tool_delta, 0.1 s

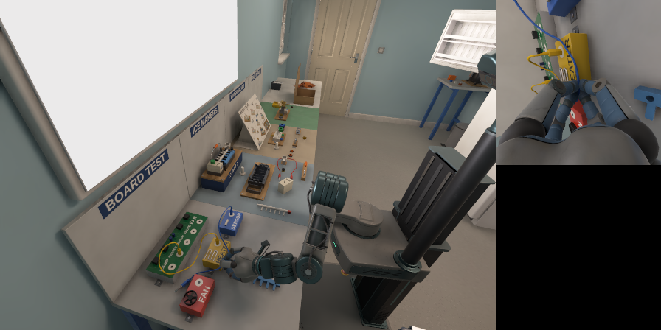R -66 775 483, -70 58 42, 0 58 -81, 0, tips 0 -7 159, 10 0 160, 0 7 160, -10 0 155. Base. Camera 824, 1 57 82, 100 -2 0

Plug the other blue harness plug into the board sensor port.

R491492498499500501500t500540466i446500443m500447443r544500457 B500500500
